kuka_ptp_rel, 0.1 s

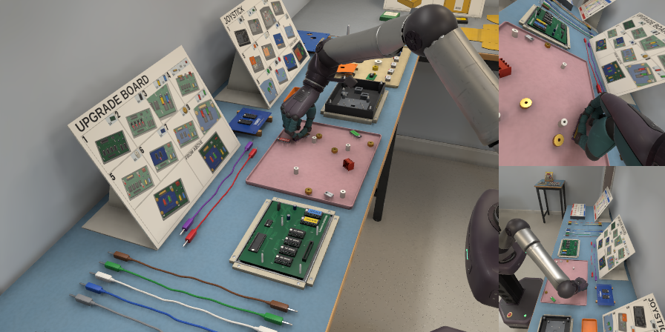R joints 25 52 -15 65 51 76 -114, 595 -210 7, 0 1 -100, 48 87 1, 0, tips 18 40 106, 19 50 107, 6 44 71, -10 40 64, -21 39 57. Torso joints 596. Base. Camera 276 859 693, 33 -75 -57, -92 -39 -3

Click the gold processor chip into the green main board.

PTP_REL {A1 -0.05, A2 -0.07, A3 0.04, A4 0.13, A5 -0.01, A6 -0.09, A7 0.01}
SET_little({little_x -0.1, little_y 0.5, little_z -1.1})
